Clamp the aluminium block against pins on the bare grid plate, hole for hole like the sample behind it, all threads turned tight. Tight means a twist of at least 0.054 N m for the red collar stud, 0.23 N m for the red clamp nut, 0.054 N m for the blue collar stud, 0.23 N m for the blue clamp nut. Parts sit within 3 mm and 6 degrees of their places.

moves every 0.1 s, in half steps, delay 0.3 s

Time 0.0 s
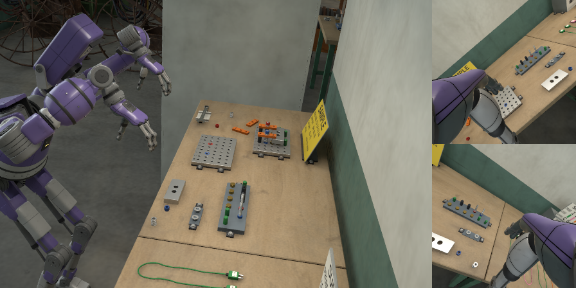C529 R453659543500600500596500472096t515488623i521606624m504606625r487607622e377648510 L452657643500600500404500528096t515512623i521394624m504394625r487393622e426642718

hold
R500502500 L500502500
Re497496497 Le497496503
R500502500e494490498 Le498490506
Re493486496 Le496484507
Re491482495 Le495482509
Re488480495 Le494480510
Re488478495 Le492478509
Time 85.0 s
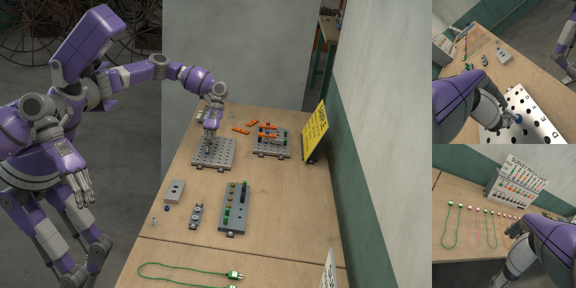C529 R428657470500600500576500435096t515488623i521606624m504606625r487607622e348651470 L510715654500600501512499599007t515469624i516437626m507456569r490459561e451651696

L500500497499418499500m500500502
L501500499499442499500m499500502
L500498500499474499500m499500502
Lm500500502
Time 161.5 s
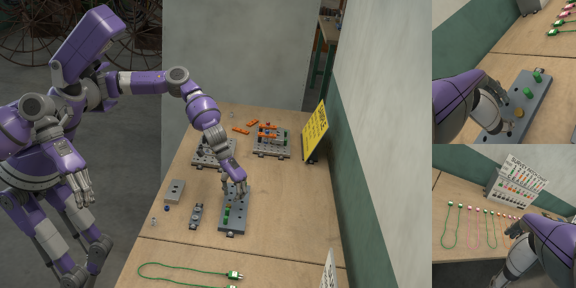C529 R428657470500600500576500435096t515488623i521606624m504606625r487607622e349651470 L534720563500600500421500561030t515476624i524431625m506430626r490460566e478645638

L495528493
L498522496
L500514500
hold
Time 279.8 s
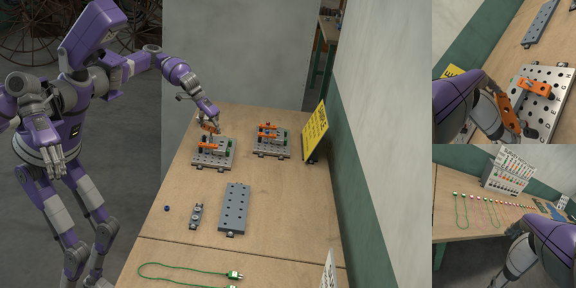C529 R404657499500600500564500423096t515488623i521606624m504606625r487607622e326651512 L512709673511599507418505557055t515500624i515405626m506455563r490457556e437653739

L505500512468484515500
L505500512467484513500
L504500514467484513500
L504500514468486515500
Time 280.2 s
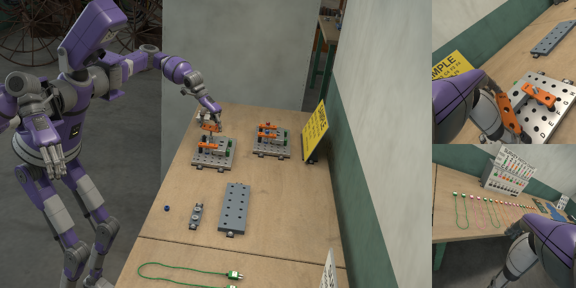C529 R404657499500600500564500423096t515488623i521606624m504606625r487607622e325651512 L513708674502599486412509547055t515500624i515405626m506455563r490457556e434654740

L503502511470486513500
L503504511470484513500
L503504511468484515500
L500506508467486513500
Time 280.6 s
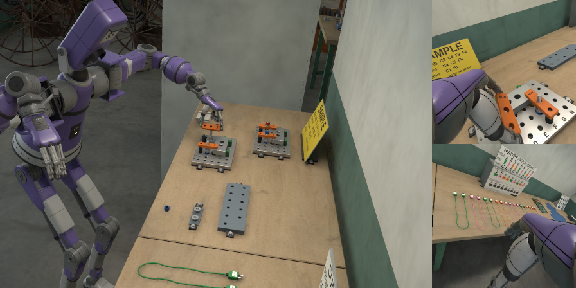C529 R404657499500600500564500423096t515488623i521606624m504606625r487607622e325651512 L513708676495592462406509534055t515500624i515405626m506455563r490457556e431654741

L500508506467484513500
L500508503471486512500
L500506503477488511500
L500504503483492507500
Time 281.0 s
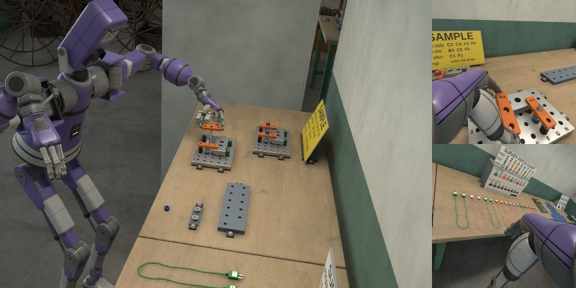C529 R404657499500600500564500423096t515488623i521606624m504606625r487607622e325651512 L514710677492578437402505519055t514500624i515405626m506455563r490457556e429656742

hold
L500500500499500501500
hold
hold
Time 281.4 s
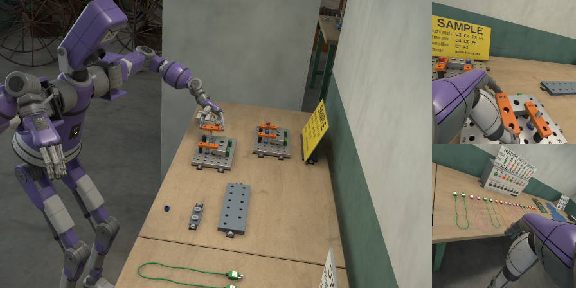C529 R404657499500600500564500423096t515488623i521606624m504606625r487607622e325651512 L514710677492569428401502513055t514500624i515405626m506455563r490457556e428657742

hold
hold
L497500500
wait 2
L500498500
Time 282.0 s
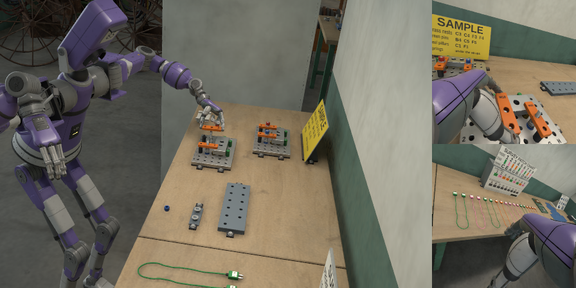C529 R404657499500600500564500423096t515488623i521606624m504606625r487607622e325651512 L514710677492569428401501513055t514500624i515405626m506455563r490457556e428657742

hold
L500500500
L499506499497500500500
L500512497
L500518500
L500520500
L500524500t503475500i501522501r500499500
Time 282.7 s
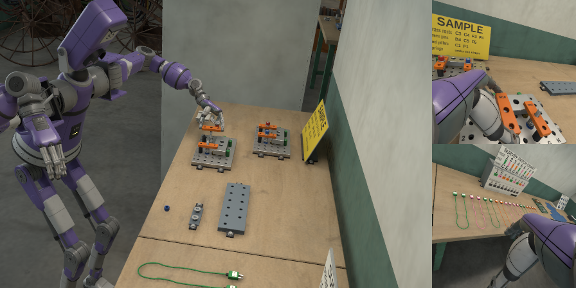C529 R404657499500600500564500423096t515488623i521606624m504606625r487607622e326651512 L513711677491568427401501513055t514500624i515405626m506455563r490457556e428658742

L500526500
L500522500
L500518500
L500510500
